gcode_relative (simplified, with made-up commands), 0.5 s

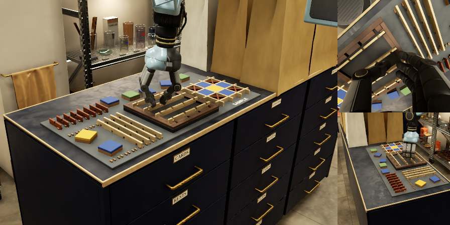R 650 128 83, 8 8 -99, 66 74 11, 13, tips 0 -19 176, 30 17 178, 0 17 178, -30 17 178. Base. Camera -117 997 574, 58 -70 -42, -76 -65 2

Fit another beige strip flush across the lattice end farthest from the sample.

G91 G1 X-13.4 Y74.0 Z-6.0 A0.1 B0.0 C30.6 S12.8
